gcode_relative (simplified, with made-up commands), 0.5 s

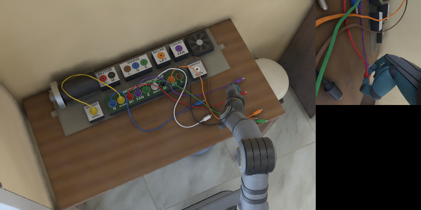R 486 -237 27, -2 -67 -74, 100 -3 1, 2, tips 14 27 90, 15 49 92, 6 36 56. Base. Camera 90 265 1424, 32 -13 -94, -41 -91 -1

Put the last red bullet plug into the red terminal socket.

G91 G1 X13.0 Y68.9 Z79.3 A12.8 B-6.7 C3.9 S0.0
M100 (middle) 0.0 0.6 -2.5
